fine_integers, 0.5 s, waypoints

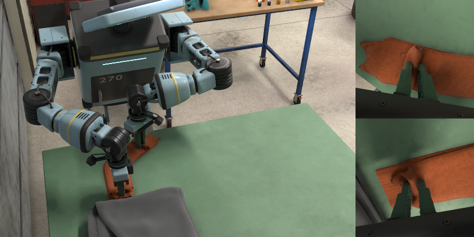R 624 -126 18, 0 0 -100, -100 6 0, 13. L 405 -6 19, 1 0 -100, 56 -83 0, 11. Base. Camera 1702 -267 1091, -77 24 -59, 30 95 0
62359,-12551,1816,-21506,22845,-46,1349,40540,-626,1917,30038,9192,182,1130,0,0,0

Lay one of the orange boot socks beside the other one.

63556,-12650,1756,-21502,22834,-59,3316,39981,203,1773,30066,9185,148,3978,28,4,-4
